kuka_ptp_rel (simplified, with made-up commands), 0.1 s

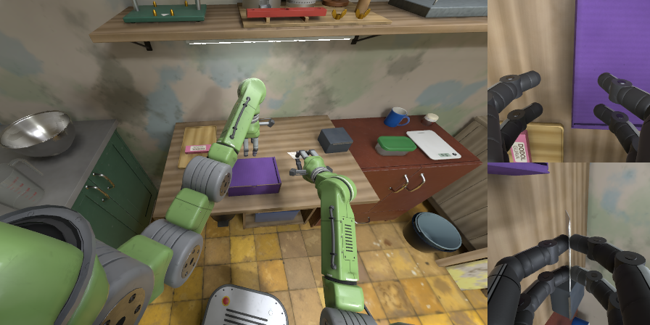R joints -3 -39 78 70 30 -56 -2, 624 -115 145, 85 25 -46, 44 14 89, 0, tips 18 -5 146, 18 8 146, -18 7 146, -18 -5 146. L joints -10 34 53 23 52 -139 79, 644 103 141, 3 1 -100, -96 -27 -3, 56, tips 18 36 147, 18 -36 147, -18 -36 147, -18 36 147. Torso joints 710. Base. Camera 109 15 692, 63 13 -77, 20 -98 0

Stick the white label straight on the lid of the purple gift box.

R: PTP_REL {A1 -4.38, A2 -2.76, A3 0.68, A4 2.09, A5 -6.21, A6 0.57, A7 6.19}
L: GRIP(55.3)
